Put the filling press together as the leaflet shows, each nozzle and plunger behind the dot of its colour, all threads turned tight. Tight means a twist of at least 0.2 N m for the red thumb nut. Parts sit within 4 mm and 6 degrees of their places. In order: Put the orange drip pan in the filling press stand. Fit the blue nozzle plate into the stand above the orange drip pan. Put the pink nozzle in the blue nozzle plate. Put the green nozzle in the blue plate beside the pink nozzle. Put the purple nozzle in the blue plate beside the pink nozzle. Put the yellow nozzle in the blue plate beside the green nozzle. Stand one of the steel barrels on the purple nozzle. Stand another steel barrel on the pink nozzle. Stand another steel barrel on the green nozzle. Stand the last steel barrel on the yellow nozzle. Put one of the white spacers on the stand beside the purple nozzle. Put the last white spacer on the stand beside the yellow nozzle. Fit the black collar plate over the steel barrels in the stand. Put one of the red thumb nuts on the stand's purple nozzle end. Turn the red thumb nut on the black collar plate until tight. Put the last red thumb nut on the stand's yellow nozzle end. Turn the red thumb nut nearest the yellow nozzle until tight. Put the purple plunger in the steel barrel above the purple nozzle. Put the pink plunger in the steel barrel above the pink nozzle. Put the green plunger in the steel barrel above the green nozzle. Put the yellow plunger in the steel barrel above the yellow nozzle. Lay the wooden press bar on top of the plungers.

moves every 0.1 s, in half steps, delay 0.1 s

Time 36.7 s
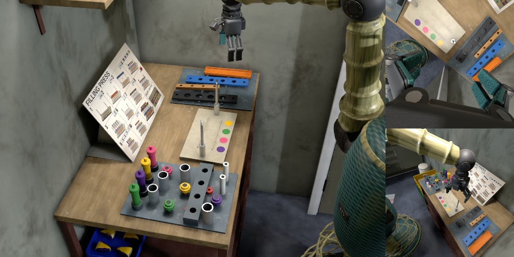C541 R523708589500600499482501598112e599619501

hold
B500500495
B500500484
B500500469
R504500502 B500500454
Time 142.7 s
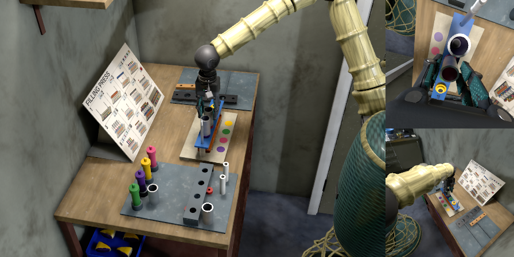C541 R500747550501600499403501526042e605644587

hold
R500472500
R498446499
R498438495500502500500
R493442487500506500500
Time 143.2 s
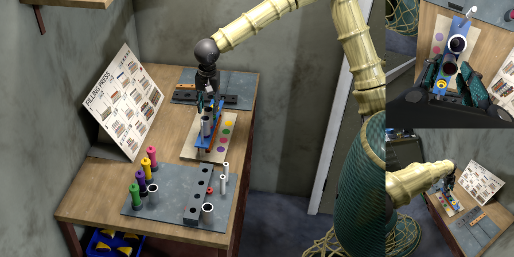C541 R500740550501600499403501526042e607643587

R481454472500516500500
R470466454502526501500e475482453
R462470439503532499500
R458468434500536500507
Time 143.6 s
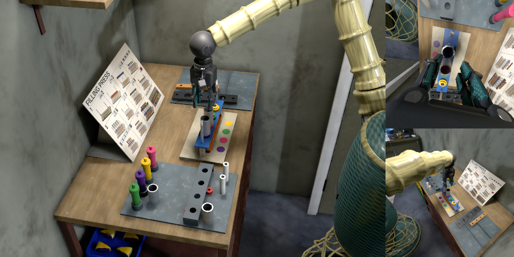C541 R496730543500600500408500540042e606639580

R456466434500538500500
R458466434500538500500
R456468434500538500500
R456470434500536500500
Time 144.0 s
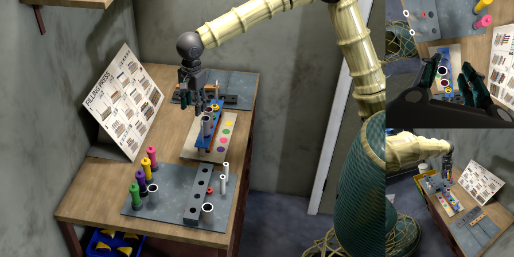C541 R487723530501600500421501562049e598635563

R458478434499536502500
R458488434501538503500
R456506434502538501500
R457522432500538500500
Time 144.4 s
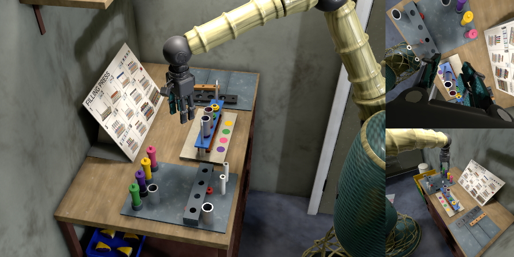C541 R478718516500600500442501582049e590633545

R456540434500536500500
R457550436499536502500
R458558434499538502500e452526438
R458562434500538500500e451532435
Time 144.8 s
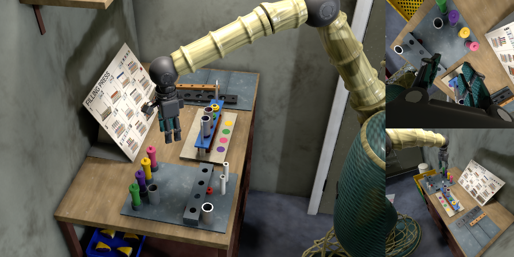C541 R467728499501600499472501596049e579637529

R456564434502538501500e450536432
R456564434501536503500e453538432
R460562435499536502500
R462560439499534502500e454544455
